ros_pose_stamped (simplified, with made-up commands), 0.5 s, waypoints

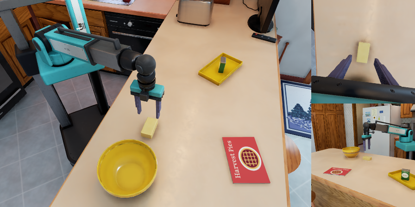R 652 274 131, 0 0 -100, 71 71 0, 76. Camera 1219 36 877, -60 29 -74, 45 89 -2
pose: {position: {x: 0.6516, y: 0.2736, z: 0.1314}, orientation: {x: 0.383, y: 0.924, z: -0.001, w: 0.002}}
gripper: {position: 0.0760}

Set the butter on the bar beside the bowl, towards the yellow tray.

pose: {position: {x: 0.6516, y: 0.2736, z: 0.1416}, orientation: {x: 0.383, y: 0.924, z: -0.001, w: 0.001}}
